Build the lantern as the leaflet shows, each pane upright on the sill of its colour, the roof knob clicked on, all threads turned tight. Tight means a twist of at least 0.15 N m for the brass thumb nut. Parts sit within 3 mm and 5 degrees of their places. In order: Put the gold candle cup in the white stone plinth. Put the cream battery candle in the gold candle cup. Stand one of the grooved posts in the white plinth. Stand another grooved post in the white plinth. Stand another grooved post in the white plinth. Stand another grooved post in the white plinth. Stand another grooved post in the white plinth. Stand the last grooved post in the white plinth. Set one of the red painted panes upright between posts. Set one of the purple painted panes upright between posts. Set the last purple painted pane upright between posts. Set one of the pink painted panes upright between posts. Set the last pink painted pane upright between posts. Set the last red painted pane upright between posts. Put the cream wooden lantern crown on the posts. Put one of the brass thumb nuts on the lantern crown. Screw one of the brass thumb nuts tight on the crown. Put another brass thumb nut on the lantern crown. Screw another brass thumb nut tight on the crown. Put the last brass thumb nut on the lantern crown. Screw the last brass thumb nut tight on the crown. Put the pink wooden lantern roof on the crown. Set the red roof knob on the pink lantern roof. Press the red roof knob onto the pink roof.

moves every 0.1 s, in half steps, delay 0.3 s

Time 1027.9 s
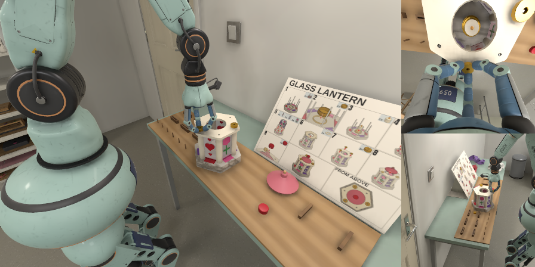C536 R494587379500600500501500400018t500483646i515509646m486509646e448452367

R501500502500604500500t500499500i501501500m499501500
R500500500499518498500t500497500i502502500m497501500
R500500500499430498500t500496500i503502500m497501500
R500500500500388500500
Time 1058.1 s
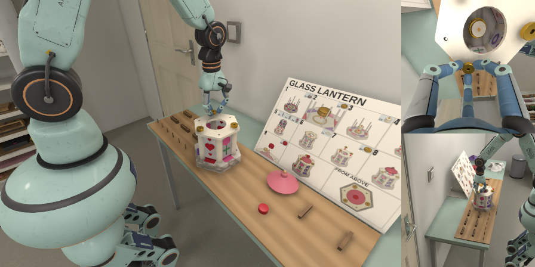C536 R506587405500600500402500481023t500481647i518510646m483509647e457459378

Rt500505497i494497498m509496496
R499500498500510500500t500510495i487493494m515493492
R499500498500550500500t500513493i484491491m519491489
R499500498500594500500i486492492m518492490
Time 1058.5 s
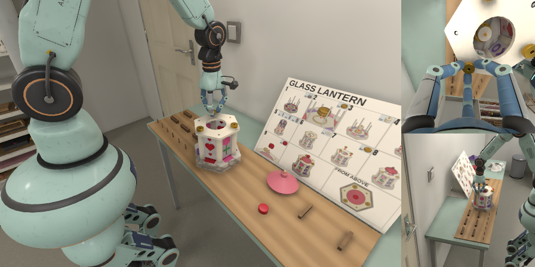C536 R506587406500600500405500470021t500483647i518510646m484508647e457458378

R499500498500616500500t500512494m517491491
R497498499500622500500
R497498499501618502500m516491491
R497498499501618502500
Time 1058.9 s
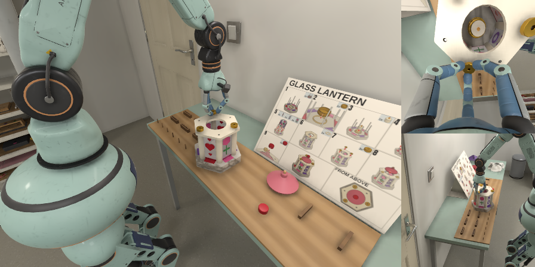C536 R506587406500600500402500518018t500484646i516509645m485508646e457459378

R498498501500620500500
R498500501500618500500
R498498501500616500500
R498498501500618500500
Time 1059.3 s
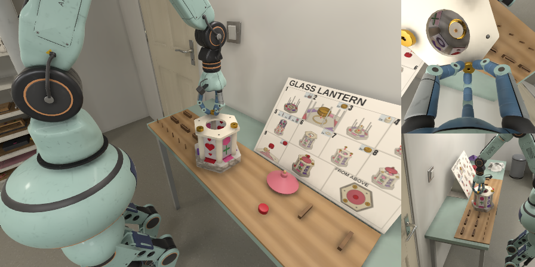C536 R506587405500600500464500593018t500484646i517508645m486507646e457459378

R499500503500620500500
R499498503501620502500i485494493
R499498503500618500500
R500500504500618500500
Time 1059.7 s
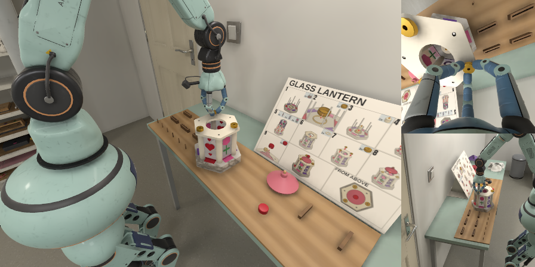C536 R506587405500600499550501586018t500484646i517508645m486507646e457459378

R502498504502618499500
R502498504502616499500
R502498504500618500500
R504498503500618500500
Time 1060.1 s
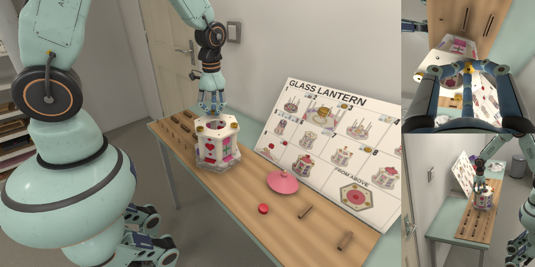C536 R506587405499600500599501515018t500484646i516509645m485507646e457459378

R504500503499618498500
R503498501499618498500
R503498501502620499500
R503500501502618499500
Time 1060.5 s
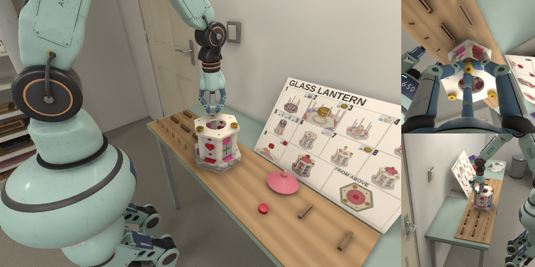C536 R506587405499600499573500432018t500484646i516509645m485507646e457459378

R503498501499620498500
R503498501499618498500t500510496i490495495m512494494
R502500499500618500500t500503498i496498498m504498498
R502500499500600500500t500499500i501500500m499500500
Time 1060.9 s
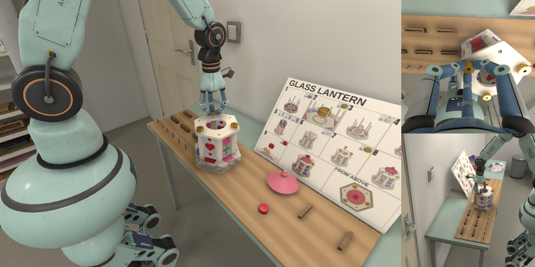C536 R506587406500600500491500400018t500484646i516509646m485507646e457459378

R502500499500518500500t500497500i502502500m497501500
R502498499500430500500t500496500i504503500m497502500
R502500499500390500500i503502500
R500500500500382500500i501500500
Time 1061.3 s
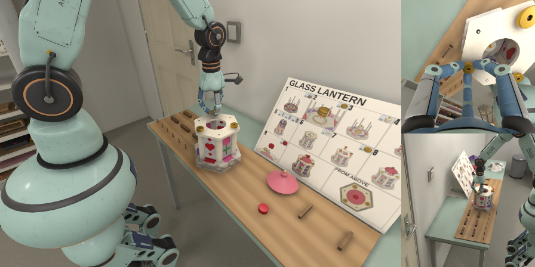C536 R506587406500600500435500424021t500482646i517509646m484508647e457459378

R500500500500382500500t500498500m498502500
R500500500500382500500
R500500500500380500500t500498500i500500501m499502500
R500500500500382500500
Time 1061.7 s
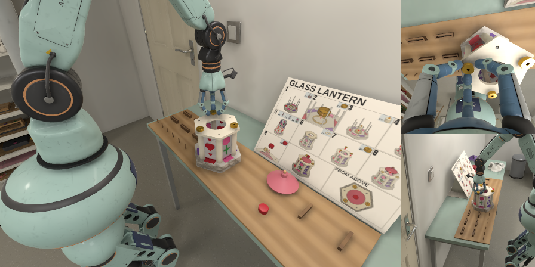C536 R506587405500600500509500400027t500479646i520511646m481509647e457459378

R500500500500382500500i501501501
R500500500500382500500
R500500500500384500500
R500500500500382500500
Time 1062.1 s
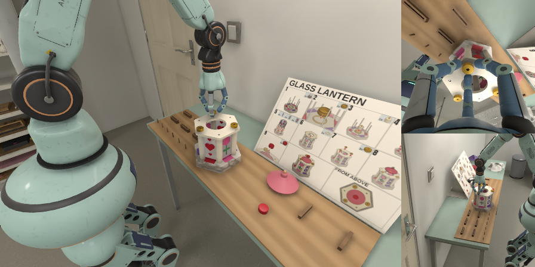C536 R506587405500600500584500446030t500477646i520511647m480511647e457459378

R500500500500380500500
R500500500500380500500
R500500500498382501500
R500500500498382501500
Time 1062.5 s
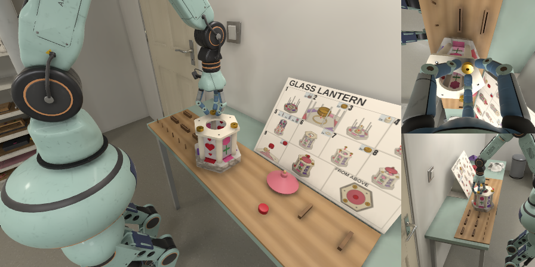C536 R506587405500600500595500532031t500477646i520512647m480512647e457459378

R500500500500382500500
R500500500500382500500
R500500500500382500500
R500500500500382500500
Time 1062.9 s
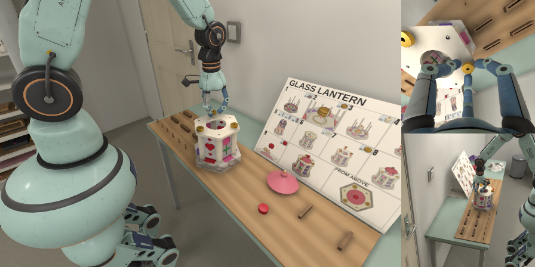C536 R506587405500600500523500597031t500477646i520512647m480512647e457459378

R500500500500384500500
R500500500500382500500
R500500500500382500500
R500500500500384500500t500504500i495497500m505497500
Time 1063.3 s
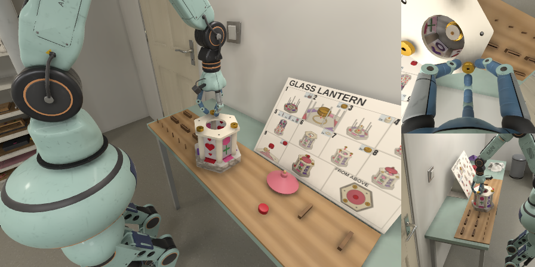C536 R506587405500600500438500579031t500477646i520512647m480512647e457459378

R500500500500382500500
R500500500500390500500t500504501i495497500
R500500500500432500500t500504501i495497500m505497500
Rt500505500i499499499m501500499
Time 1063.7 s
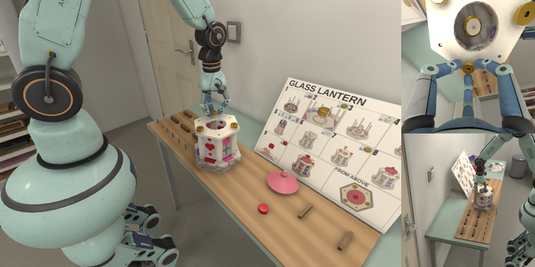C536 R506587405499600500400499500024t500479646i517510647m483510647e457459378

R500500500502496499500
Rt500506497i492494496m508496496
Rt500510495i485490493m515492493
R500500500500508500500t500513493i481488489m519490490
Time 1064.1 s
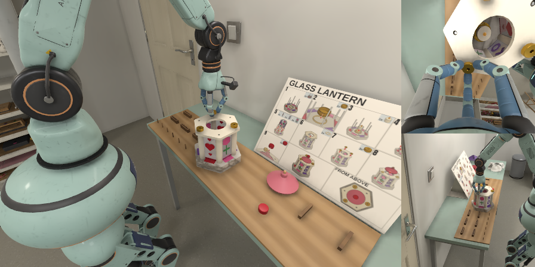C536 R506587405500600500405500470022t500482647i516511647m483509647e457459378

R500500500500550500500
R500500500498596501500i483489490
R500498500498614501500
R500500500500616500500m516490491
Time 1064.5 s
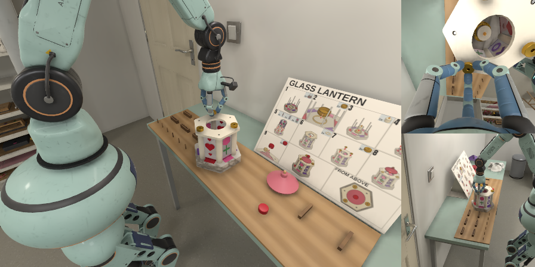C536 R506587405500600500403500478018t500483647i515510647m485509646e457459378

R500500500500618500500
R500498500500618500500
R500500500500618500500
R500500500500618500500
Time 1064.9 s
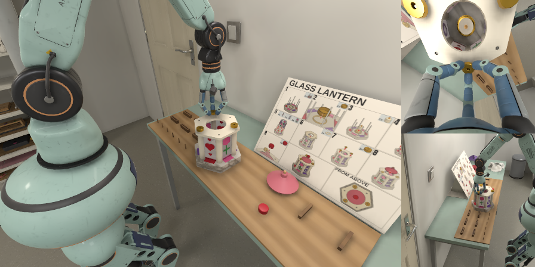C536 R506587405500600500419500559018t500483647i515509647m486509646e457459378

R500498500500620500500
R500500500500618500500
R500500500500618500500
R500498500500620500500
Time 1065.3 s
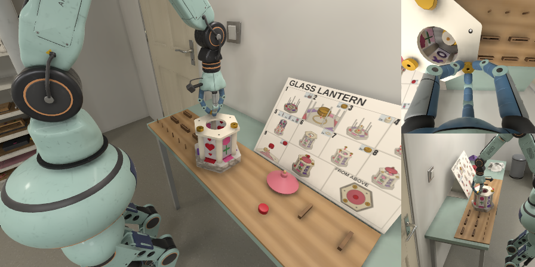C536 R506587405500600500496500600018t500483647i515509647m486509646e457459378

R500500500500618500500t500514493m515489491
R500500500500618500500
R500498500500618500500
R500500500500618500500
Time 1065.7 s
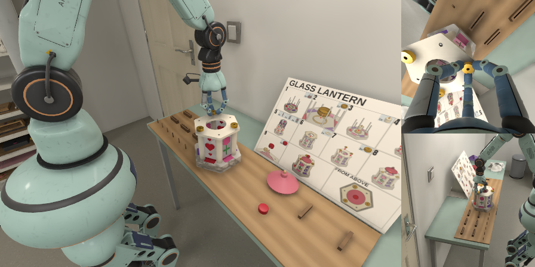C536 R506587405500600500576500565018t500483647i515509647m486508646e457459378

R500500500502618499500
R501498502502618499500
R501498502500616500500
R501500502500618500500
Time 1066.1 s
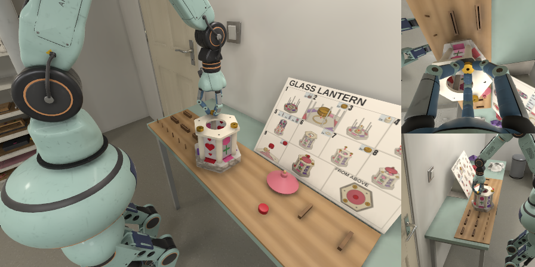C536 R506588405500600499598500481018t500483647i514509647m485508646e457459378

R501500502500618500500
R501498502500618500500
R501500502500618500500
R501500502500618500500t500510495i488491493m513492493
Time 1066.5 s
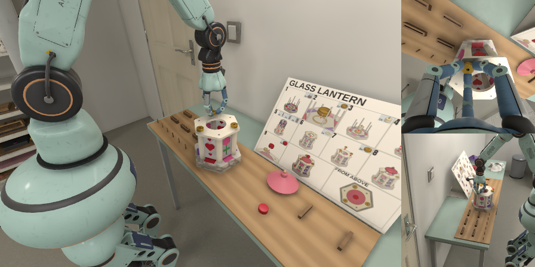C536 R506587405500600500536500407018t500483646i514510647m485508647e457459378

R501498502500618500500t500503499i496497498m504497498
R501498502499602498500t500499500i501500500m499500500
R501500502499520498500t500497500i502502500m497501500
R500500500500430500500t500495500i504502500m496502500
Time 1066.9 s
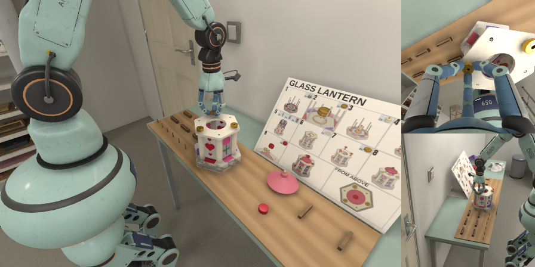C536 R506588405499600500460500408018t500483646i514510647m485508647e457459378

R500500500500388500500t500494500i505501499m496502499
R500500500500382500500t500497500m497502500
R500500500500382500500m499501500
R500500500500382500500i501500500m500501500
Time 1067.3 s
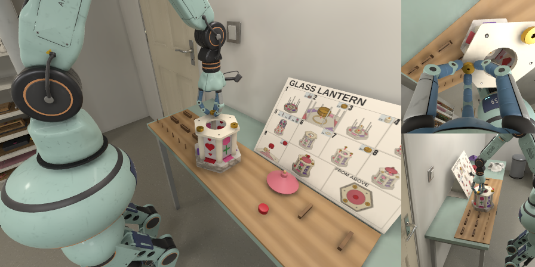C536 R506587405500600500465500406026t500479647i517512647m481510647e457459378

R500500500500382500500
R499500498500382500500
R499500498500382500500
R500500500500384500500
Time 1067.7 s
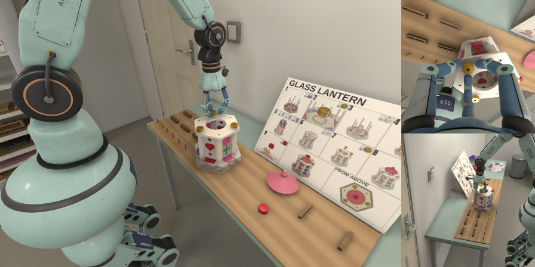C536 R506587406500600500552500414031t500477647i521512646m480511647e457459378

R500500500498380501500
R500500500498382501500
R500500500500382500500
R500500500500382500500
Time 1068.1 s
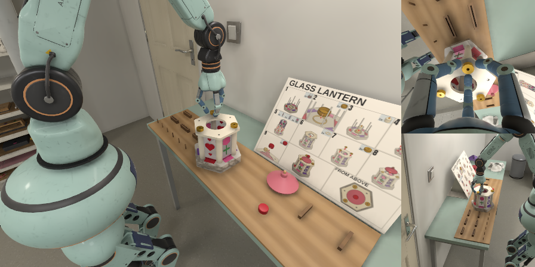C536 R506587405500600500599500487031t500477647i521512646m480512646e457459378

R500500500500382500500
R500500500500382500500
R500500500500380500500
R500500500500382500500
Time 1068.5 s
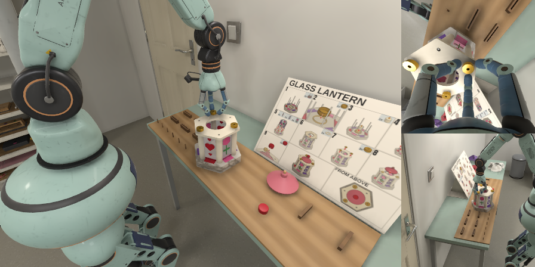C536 R506587405500600500564500577031t500477647i521512646m480512646e457459378

R500500500500382500500
R500500500498382501500
R500500500500384500500
R501500502500382500500
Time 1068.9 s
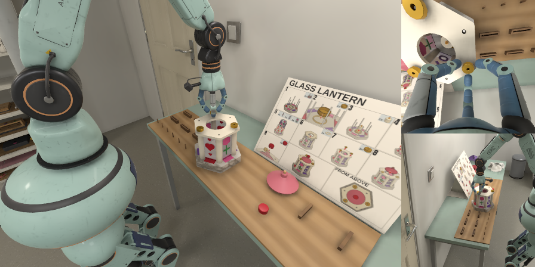C536 R506587405500600500478500598031t500477647i521512646m480512646e457459378

R500500500499380498500
R500500500500380500500t500505500i496498500m504498500
R500500500500382500500
R500500500500392500500t500505500i496498500m504498500
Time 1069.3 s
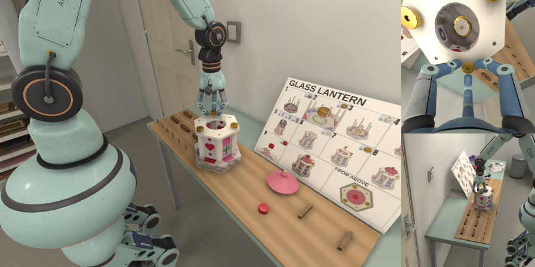C536 R506587405500600500410500544031t500477647i521512646m480512646e457459378

R500500500500432500500t500505500i496497500m504497500
R500500500500478500500t500501500i496497500m504497500
Rt500501500i500499500m501500500
Rt500506497i494496496m507497496
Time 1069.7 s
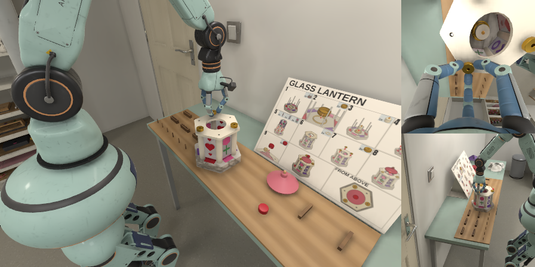C536 R506587405499600500403499475023t500481647i517511647m484510647e457459378

R500502500500508500500t500512495i488493493m512493493
R500502500500550500500t500515493i484490491m516491491
R500500500500594500500
R500500500500614500500m515490491
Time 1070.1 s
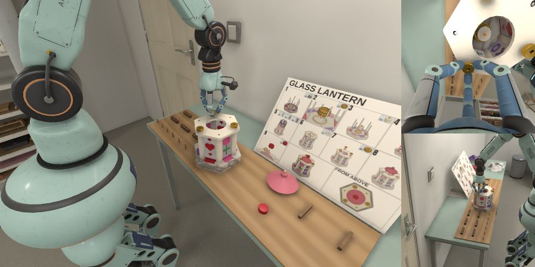C536 R506587405500600500404499473019t500483647i516509646m485509646e457459378

R500500500500618500500i484493491
R500500500500618500500i484493492
R500500500500618500500
R501500502500618500500
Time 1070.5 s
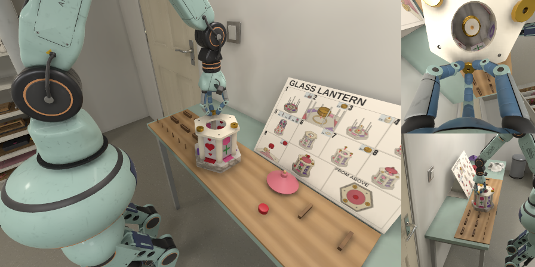C536 R506588405500600500413500549018t500484647i516508646m486509646e457459378

R501500502500618500500
R501500502500620500500
R501500502500620500500i484493492m514489492
R501500502500618500500
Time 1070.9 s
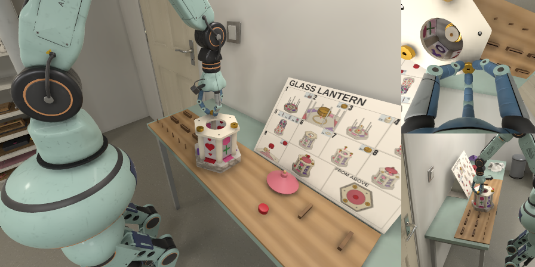C536 R506588405500600500473500596018t500483647i516509646m486509646e457459378

R501500502500618500500
R501500502500618500500
R501500502502618499500
R502500499502620499500
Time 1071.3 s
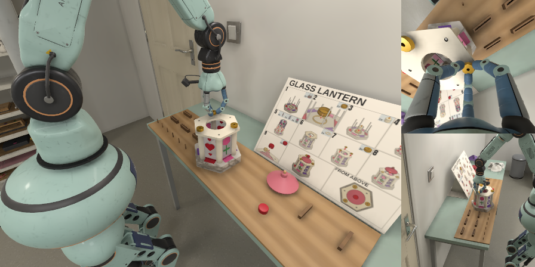C536 R506588405500600499568501573018t500483647i515509646m485509646e457459378

R502500499500618500500
R500500500500620500500
R500500500500618500500
R502500499500618500500
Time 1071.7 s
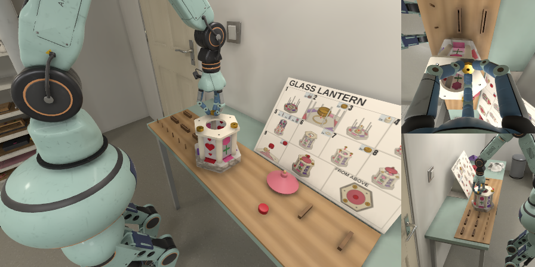C536 R506588405500600500600500504018t500483647i515509646m485509646e457459378

R500500500500618500500
R500500500500618500500
R500500500500620500500
R500500500500618500500
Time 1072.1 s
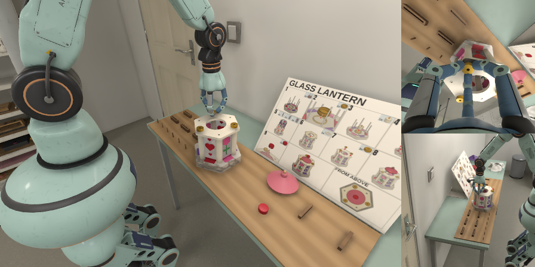C536 R506588405500600500556500417018t500484647i515509646m485509646e457459378

R500500500500616500500t500510495i488495494m512492493
R500500500500618500500t500503498i496498498m504497498
R500500500500602500500t500499500i501500500m499500500
R500500500499520498500t500497500i503501500m497501500
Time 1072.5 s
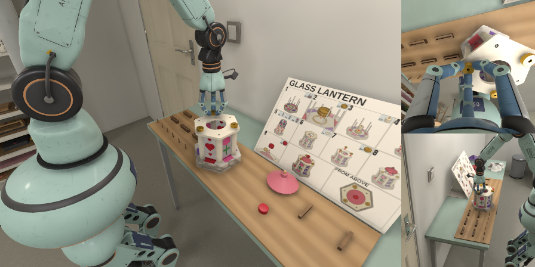C536 R506588405499600500470500405019t500483647i515509646m485509646e457459378

R500500500499430498500t500495500i504502500m496502500
R500500500500390500500i503502500
R500500500500382500500t500497500i501501500
R500500500500382500500i501501500
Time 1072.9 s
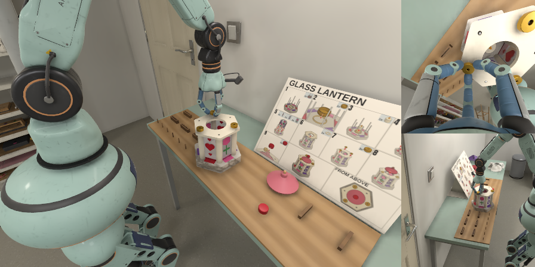C536 R506588405500600500455500411025t500480647i518510646m482510647e457459378

R500500500500380500500t500499500
R500500500500382500500m499500500
R500500500500382500500
R500500500500380500500
